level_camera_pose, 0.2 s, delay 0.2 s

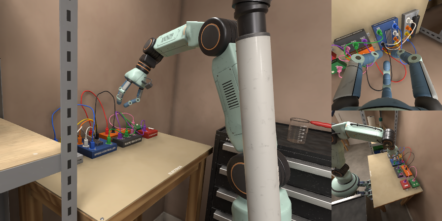R -169 149 900, -47 87 -12, -85 -49 -20, 23, tips 0 -19 147, 17 10 147, -17 10 147. Base. Camera 356, 1 19 98, 100 -8 0
R458537475453587488415451480023t500500500i500500500m500500500 B500500500

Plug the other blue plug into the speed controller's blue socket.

R466530487449582474427443462023
